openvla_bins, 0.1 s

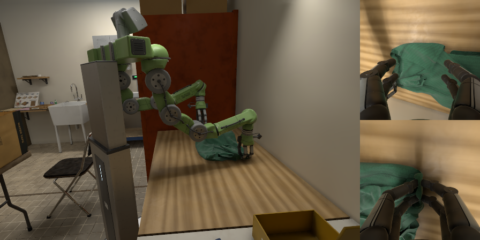R 387 215 1123, 3 93 38, 17 37 -91, 0, tips 19 -8 145, 18 8 144, -18 7 144, -18 -8 144. L 148 22 1283, 6 100 -1, -3 1 100, 100, tips 18 58 147, 18 -58 147, -18 -57 147, -18 58 147. Base. Camera 533, -5 -97 -25

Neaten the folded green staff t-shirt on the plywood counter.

128 129 128 125 127 127 0 128 128 128 128 128 128 128 128 128 128 128 128 128 128 128 128 128 128 202 128 128 128 128 128 128 128 128 128 128 128 128 128 128 128
